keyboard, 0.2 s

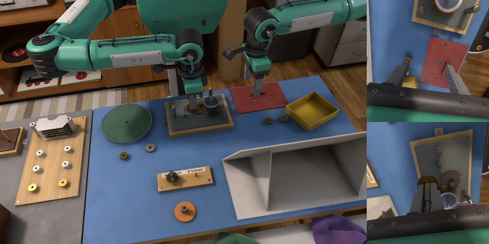R -18 663 648, -1 100 0, -14 0 99, 11. L 171 647 704, 0 100 0, -19 0 98, 70. Base. Camera 784, -5 76 65, 100 7 0

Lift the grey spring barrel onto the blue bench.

R> d1 s51 x11 L> a49 s3 q4
